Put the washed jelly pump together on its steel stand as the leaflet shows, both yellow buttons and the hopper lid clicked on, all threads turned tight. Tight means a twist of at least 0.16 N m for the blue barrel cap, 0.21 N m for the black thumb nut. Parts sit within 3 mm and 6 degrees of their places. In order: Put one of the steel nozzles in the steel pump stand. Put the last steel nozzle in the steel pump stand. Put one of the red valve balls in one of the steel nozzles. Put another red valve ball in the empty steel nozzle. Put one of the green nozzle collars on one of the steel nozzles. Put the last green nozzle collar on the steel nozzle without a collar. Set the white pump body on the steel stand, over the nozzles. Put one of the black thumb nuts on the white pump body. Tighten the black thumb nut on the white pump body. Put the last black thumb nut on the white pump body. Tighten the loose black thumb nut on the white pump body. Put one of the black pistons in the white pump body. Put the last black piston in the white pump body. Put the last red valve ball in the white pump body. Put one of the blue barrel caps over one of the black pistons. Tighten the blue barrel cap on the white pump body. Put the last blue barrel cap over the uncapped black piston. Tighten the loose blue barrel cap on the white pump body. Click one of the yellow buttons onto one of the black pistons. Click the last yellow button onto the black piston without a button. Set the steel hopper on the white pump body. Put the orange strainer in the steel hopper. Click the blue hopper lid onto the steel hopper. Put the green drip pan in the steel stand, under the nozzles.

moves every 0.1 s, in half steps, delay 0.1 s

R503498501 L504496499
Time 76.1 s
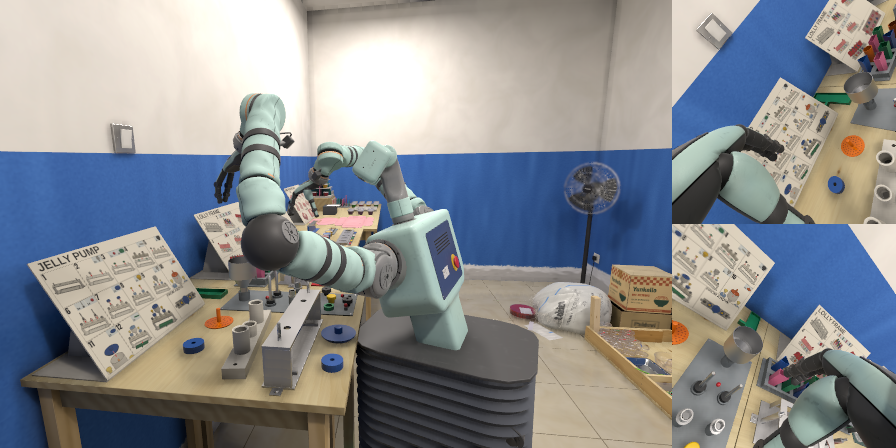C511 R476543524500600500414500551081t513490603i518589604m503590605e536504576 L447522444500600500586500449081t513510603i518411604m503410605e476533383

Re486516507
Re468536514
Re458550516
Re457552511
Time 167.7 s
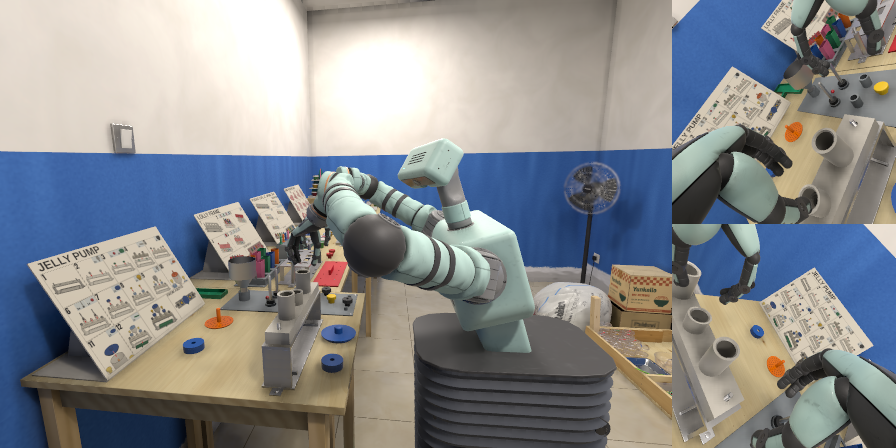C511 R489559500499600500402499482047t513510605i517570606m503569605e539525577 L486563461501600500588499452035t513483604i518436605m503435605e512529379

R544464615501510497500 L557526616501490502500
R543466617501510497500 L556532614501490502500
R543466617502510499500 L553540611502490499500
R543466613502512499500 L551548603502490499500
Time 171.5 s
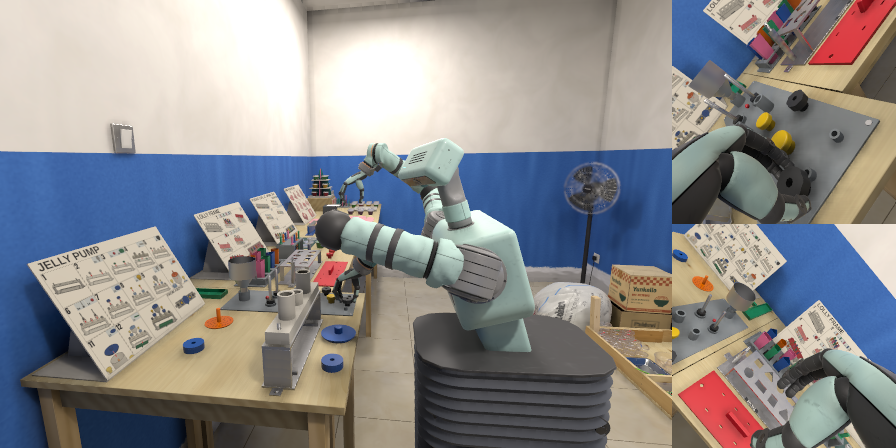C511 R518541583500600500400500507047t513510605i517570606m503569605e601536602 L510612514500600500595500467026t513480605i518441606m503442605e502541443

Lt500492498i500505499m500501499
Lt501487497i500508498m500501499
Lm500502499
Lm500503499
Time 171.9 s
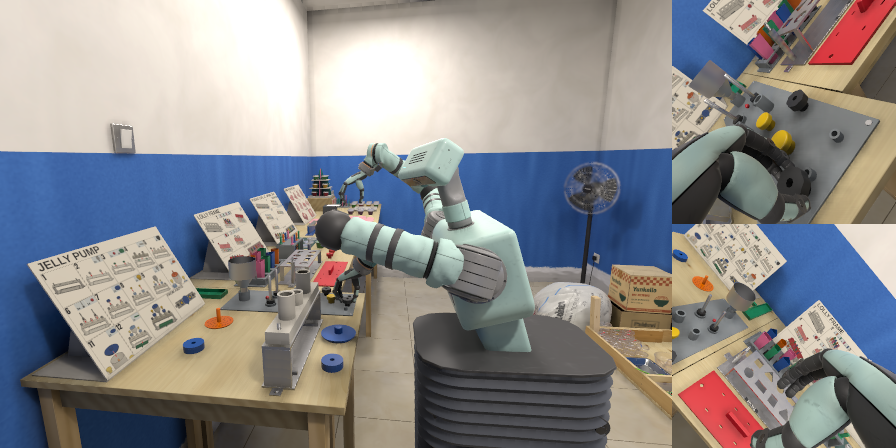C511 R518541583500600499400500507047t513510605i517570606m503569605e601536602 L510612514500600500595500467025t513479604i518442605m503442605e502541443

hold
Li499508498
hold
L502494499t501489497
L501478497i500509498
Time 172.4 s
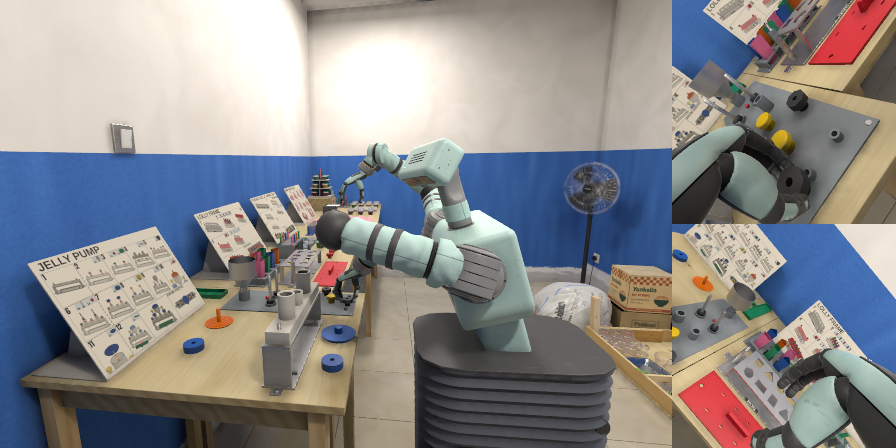C511 R518541583500600500400500507047t513510605i517570606m503569605e601536602 L510612514500600500595500467024t513479604i517442605m503442605e502541444

L499456496t501488497m501504499
L499430491500498500500
L496408483500496500500
L491396468500494500500t501486497i499510498m500504499
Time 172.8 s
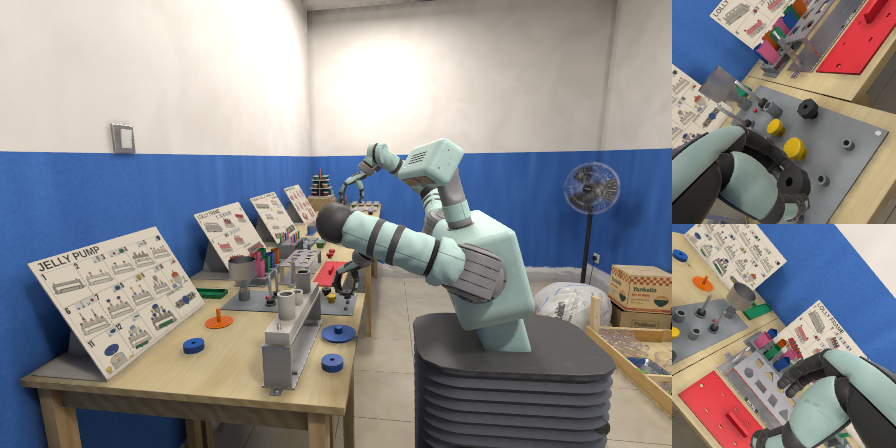C511 R518541583500600499400500507047t513510605i517570606m503569605e601536602 L510601513500600500595500468024t513479604i518442605m504443605e504531439

L483388452500490500500
L474394431500486500500e512444423
L467406416500482500500
L461422404497480499500
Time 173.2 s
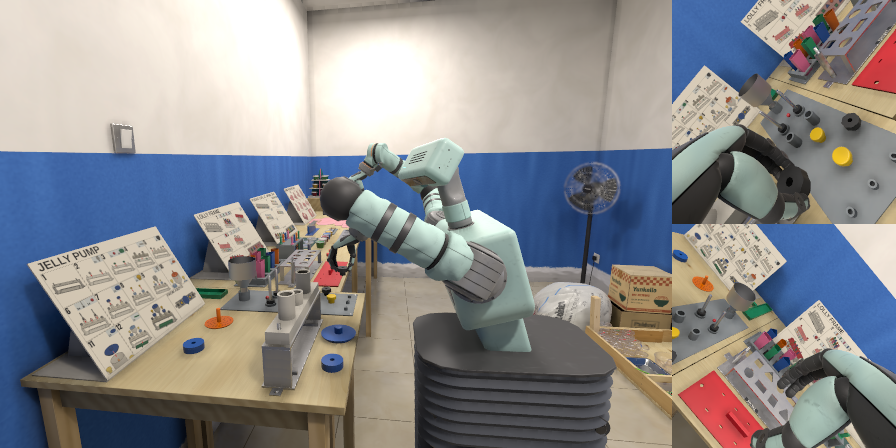C511 R519541583500600499400500507047t513510605i517570606m503569605e601536602 L505578501500600501597500476024t513479605i517442606m503443605e507517422

L458434396497478499500
L457446390497476499500
L456456385498476501500
L453466380498476501500e524510398
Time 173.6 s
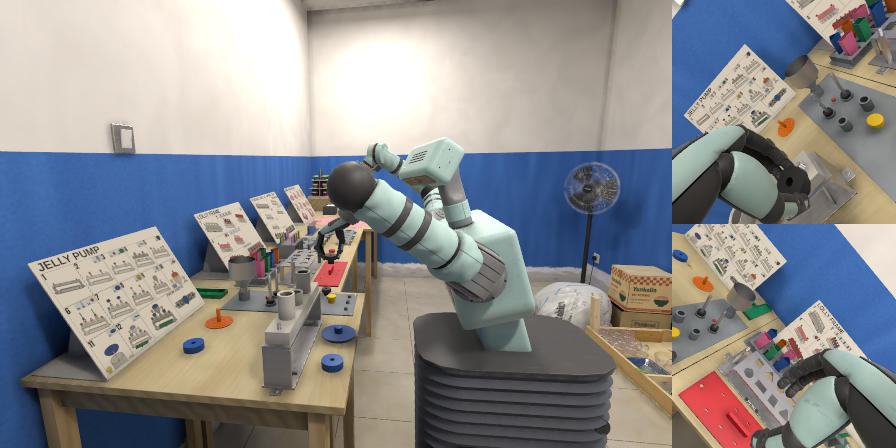C511 R518541583500600499400500507047t513510605i517570606m503569605e601536602 L496565479500600501600500493024t513478605i517442606m503443605e513513399

L453472380499474498500e525520403
L453480380499474498500
L454484382498474501500
L454492382497476502500
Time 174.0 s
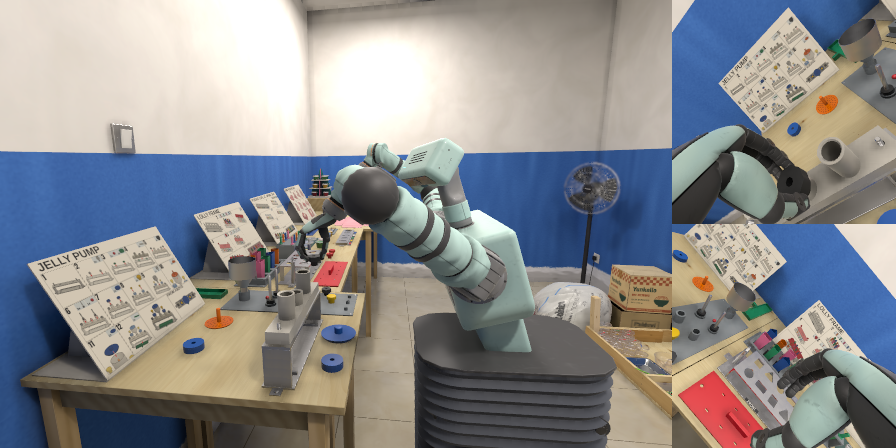C511 R518541582500600499400500507047t513510605i517570606m503569605e601536602 L485560453500600501599500511024t513478605i517442606m503443605e520517378

L453502385497476499500
L456516388497476499500
L457530394498476501500
L466550415498482501500
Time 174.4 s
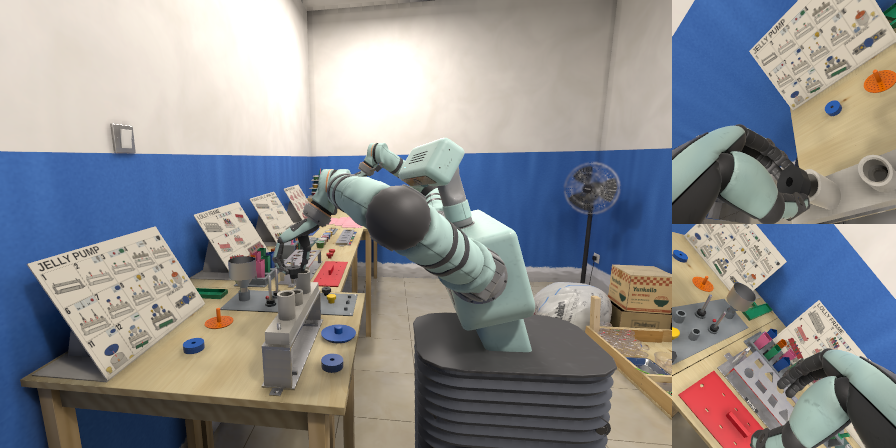C511 R518541582500600499400500507047t513510605i517570606m503569605e601536602 L476562429500600501596500528024t513478605i517442606m503443605e527525364

L477564439498488501500
L489560464500492500500
L497548485
L502528496
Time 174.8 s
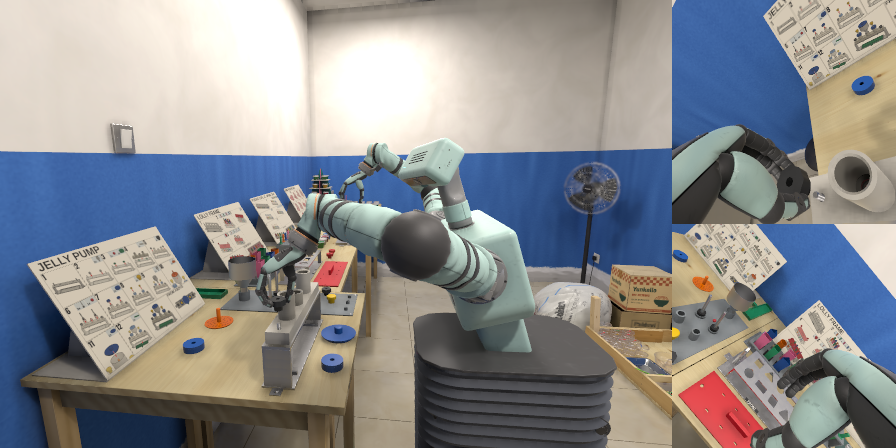C511 R518541582500600500400500507047t513510605i517570606m503569605e601536602 L471575418500600501593499536024t513478605i517442606m503443605e529531359

hold
hold
hold
L502506499
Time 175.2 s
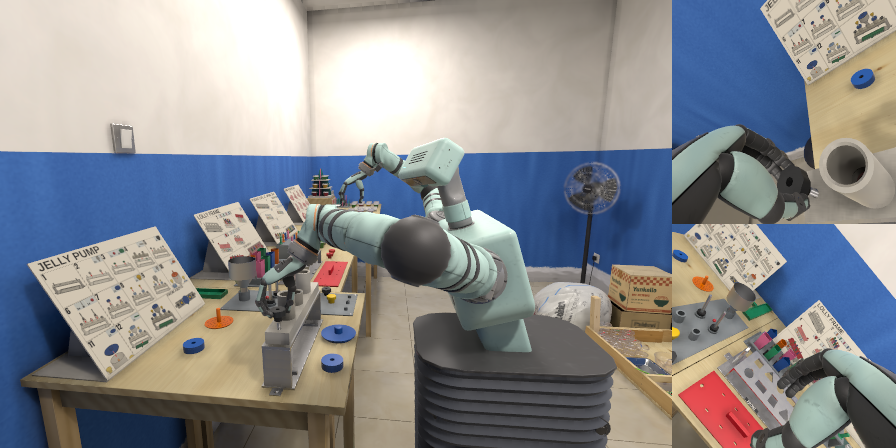C511 R518541582500600500400500507047t513510605i517570606m503569605e601536602 L471577418500600501593500536024t513478605i517442606m503443605e529531359

L502514499501500497500
L502516499
L502512499
L502506499
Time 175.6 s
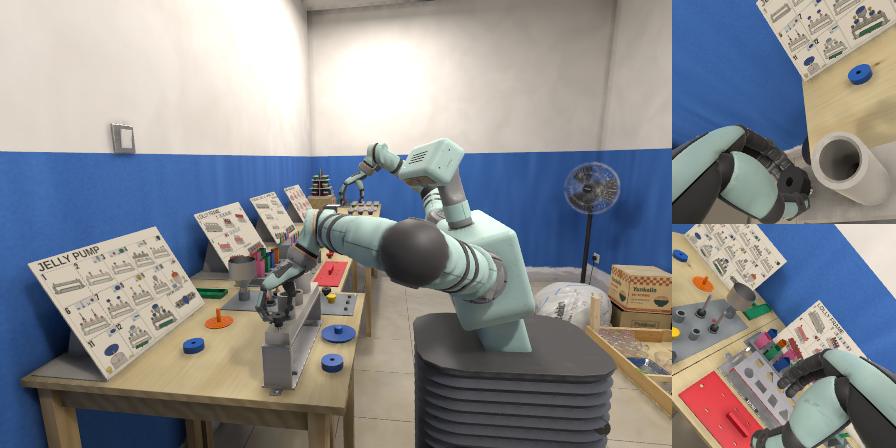C511 R518541582500600500400500507047t513510605i517570606m503569605e601536602 L471581418501600501593498536024t513478605i517442606m503443605e528532359

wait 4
Lt500490497i500508498m500503499
Lt500496500i500503500m500501500
Lt500501500i500499500m500499500
Lt500501500m500498500
Lt500501500i500498500m500498500
Lt500502500i500497500m500497500
Lt500506500i500494500m500494500
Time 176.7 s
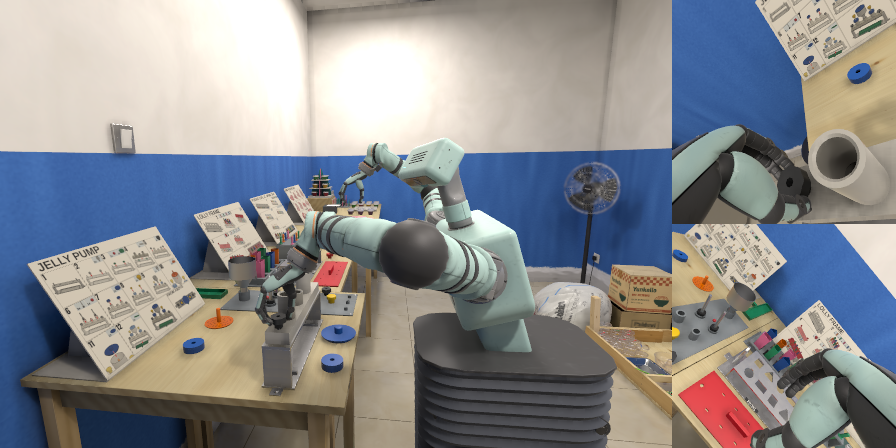C511 R518541582500600500400500507047t513510605i517570606m503569605e601536602 L471581418501600501593498536029t513481605i517439606m503440605e528532359

Lt500510500i500490500m500490500
Lt500514500i500487500m500486500
Lt500514500i500487500m500486500
hold
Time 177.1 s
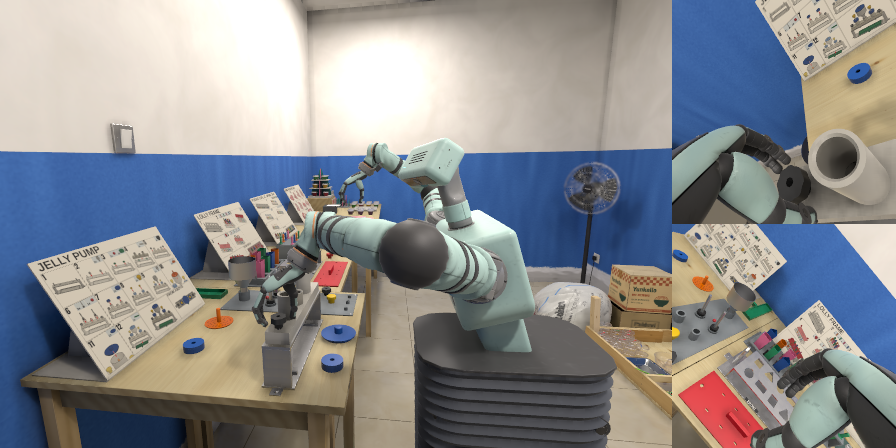C511 R518541582500600500400500507047t513510605i517570606m503569605e601536602 L471581418501600501593498536057t513495605i518425606m503426605e528532359

Li500496499
hold
L490498495498500501500
L475498490498500504500
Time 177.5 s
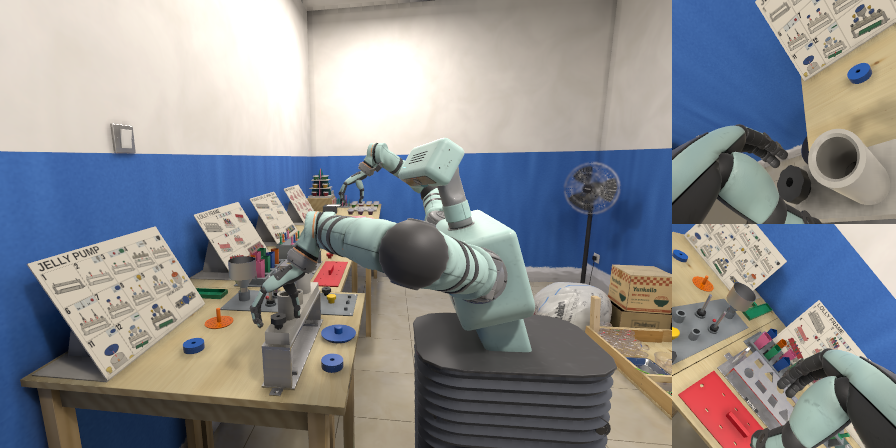C511 R519541582500600500400500507047t513510605i517570606m503569605e601536602 L470581417501600500593499536066t513500605i518422605m503421605e528532360

L470498479
L473498470
L479498471
L479498475t498493500
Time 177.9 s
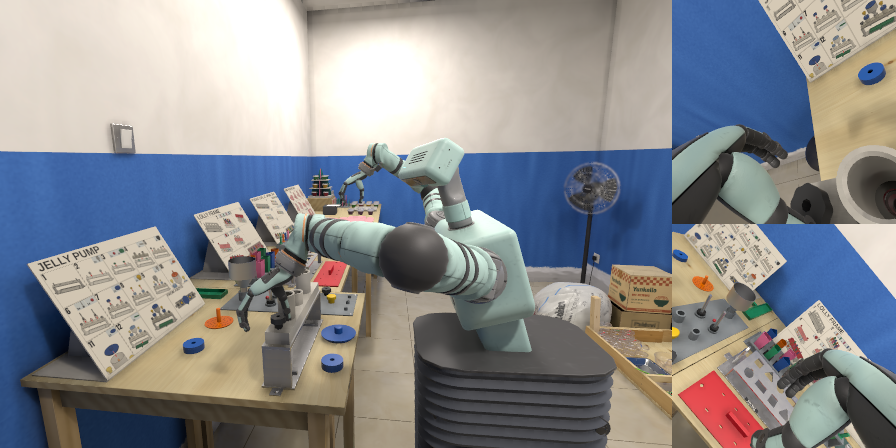C511 R519541583500600499400500507047t513510605i517570606m503569605e601536602 L464581413500600500593500536075t513509603i518421605m503421605e529534358

L476498485t499489501
L472498497t503488501
L476500511t506491501
L483498518t508494501
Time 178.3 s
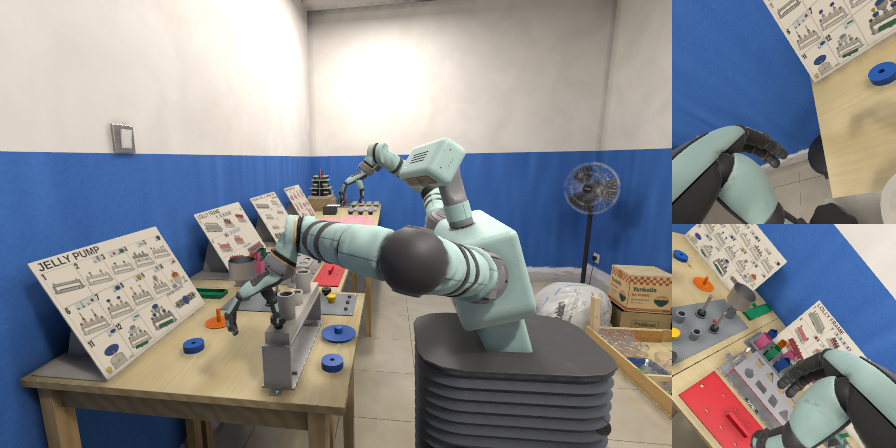C511 R518541582500600500400500507047t513510605i517570606m503569605e601536602 L459582411500600500594500535063t507497604i518421605m503421605e527534360

L495496525t508497501
L505496526t508501501
L513496523t505504500
L519498518t503506500
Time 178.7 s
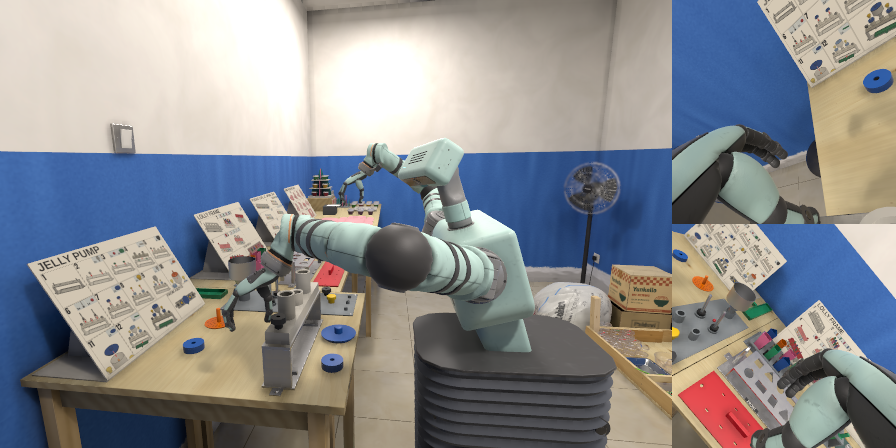C511 R518541582500600500400500507047t513510605i517570606m503569605e601536602 L458582416500600500593500536057t516492605i518421605m503421605e524534362

L524498508t500508500
L527498501t498510500
L525498491t495510499
L522498483t493509499
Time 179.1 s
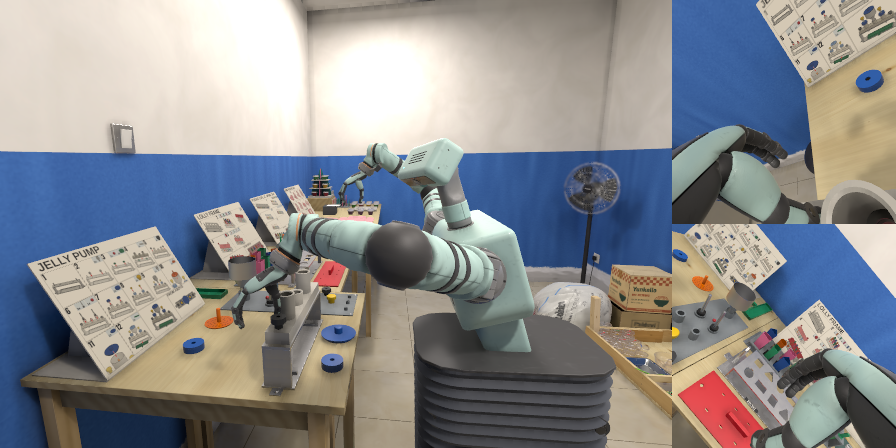C511 R518541583500600499400500507047t513510605i517570606m503569605e601536602 L463582417500600500593500536064t521498605i518421605m503421605e525533361

L514498474t491506499
L505498471t490503499
L494498473t489498500
L484498475t489493500
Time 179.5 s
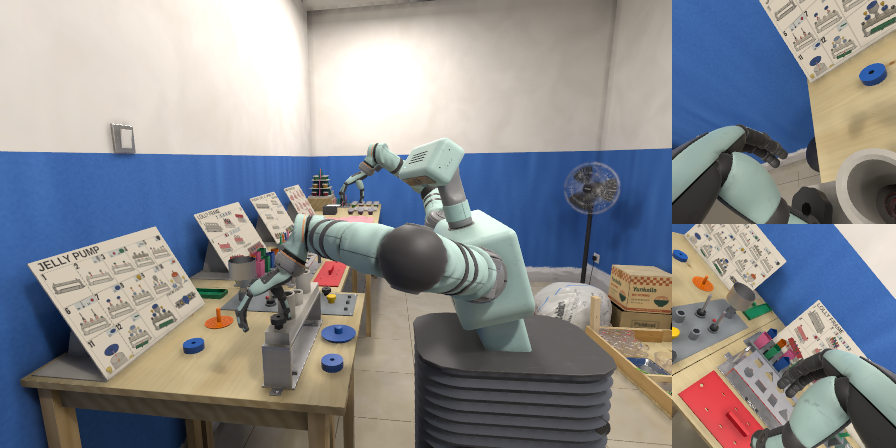C511 R519541583500600499400500507047t513510605i517570606m503569605e601536602 L464582413500600500593500536076t514510603i518421605m503421605e528534358

L476498485t492490501
L473498496t498489501
L477498508t503491501
L484498515t506493501
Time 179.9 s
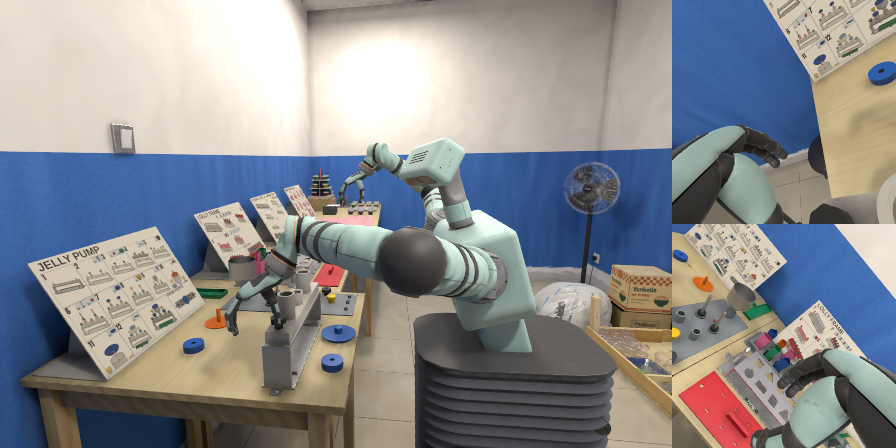C511 R518541582500600500400500507047t513510605i517570606m503569605e601536602 L459582411500600500593500536066t504500603i518421605m503421605e527535360

L494496523t508495501
L502496525t509499501
L511498524t510502501e488490515
L520498520t509506501
